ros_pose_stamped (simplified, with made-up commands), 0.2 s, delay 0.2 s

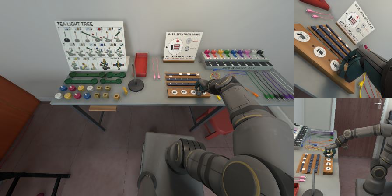R 391 -90 30, 9 0 -100, 100 4 9, 0, tips 15 33 90, 17 44 91, 5 37 53. Base. Camera 10 165 478, 56 5 -83, 9 -100 0
pose: {position: {x: 0.3913, y: -0.0900, z: 0.0299}, orientation: {x: 0.693, y: 0.720, z: 0.032, w: 0.033}}
gripper: {position: 0.0000}
thumb: {thumb_x: 0.0150, thumb_y: 0.0327, thumb_z: 0.0897}
index: {index_x: 0.0167, index_y: 0.0443, index_z: 0.0912}
middle: {middle_x: 0.0054, middle_y: 0.0373, middle_z: 0.0527}
base: {forward: 0.0000, left: 0.0000, turn_left: 0.000}

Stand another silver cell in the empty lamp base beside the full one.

pose: {position: {x: 0.3898, y: -0.0811, z: 0.0223}, orientation: {x: 0.689, y: 0.724, z: 0.032, w: 0.033}}
thumb: {thumb_x: 0.0156, thumb_y: 0.0363, thumb_z: 0.0881}
index: {index_x: 0.0170, index_y: 0.0407, index_z: 0.0892}
middle: {middle_x: 0.0055, middle_y: 0.0373, middle_z: 0.0526}
base: {forward: 0.0000, left: 0.0001, turn_left: 0.000}
